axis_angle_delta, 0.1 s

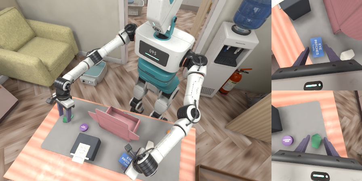R 698 -247 45, 34 2 -94, 6 -100 0, 63. L 640 233 46, 2 -34 -94, -100 -7 0, 70. Base. Camera 749 324 875, -49 -35 -80, -62 78 4

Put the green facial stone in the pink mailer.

right position: 0.4 0.2 -1.4; rotation: 0.30 -0.94 0.16 0.1
left position: -0.1 -0.1 -1.4; rotation: 0.00 0.00 1.00 0.5; gripper: 6.7
base: 0.0 0.0 0.0
